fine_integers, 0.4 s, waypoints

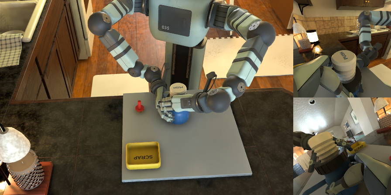R 500 174 965, 22 96 -17, 98 -22 2, 74, tips 13 -4 105, 17 83 105, 3 82 107, -10 82 104. L 503 175 1011, -63 -30 -72, -44 90 1, 81, tips 6 22 98, 18 -95 102, 3 -98 104, -11 -101 98. Base. Camera 1273 393 1799, -66 -29 -69, -38 93 -3
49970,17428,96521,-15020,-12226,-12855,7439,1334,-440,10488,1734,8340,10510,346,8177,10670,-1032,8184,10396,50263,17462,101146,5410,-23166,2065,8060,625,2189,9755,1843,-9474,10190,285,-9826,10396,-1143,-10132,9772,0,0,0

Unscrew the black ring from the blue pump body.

49834,17495,96584,-14993,-12235,-12847,5886,1313,2269,10682,1573,7102,10648,415,6659,10598,-929,7615,10465,50121,17401,101200,5352,-23156,2101,8060,775,1492,10053,1793,-8774,10440,335,-8626,10596,-1147,-10130,9775,9,-8,0
